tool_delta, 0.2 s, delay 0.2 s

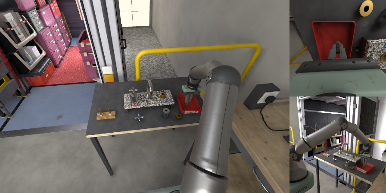R 298 677 665, 0 100 0, -99 0 -13, 10. Base. Head -8 44. Camera 737, 0 70 72, 100 0 0

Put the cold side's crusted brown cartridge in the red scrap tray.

R499500506500500499490 B500500500
